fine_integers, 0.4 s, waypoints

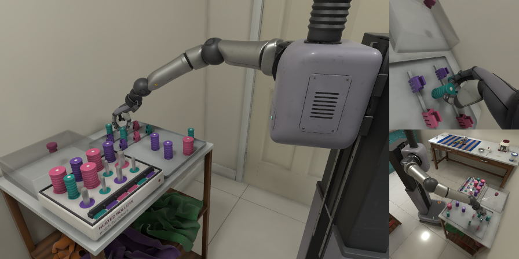R 659 -280 66, 0 -1 -100, 100 0 0, 20, tips 13 24 104, 20 57 105, 6 56 104, -8 34 53. Base. Camera 201 563 521, 17 -88 -45, -98 -19 1
65924,-27984,6596,22186,22113,-122,2007,1267,2378,10376,1992,5698,10486,554,5592,10449,-829,3373,5342,0,0,0

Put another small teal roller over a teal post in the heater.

65861,-27862,8392,22185,22113,-122,507,1368,3772,9977,1936,4939,10310,534,4935,10188,-828,3374,5067,-12,11,-1
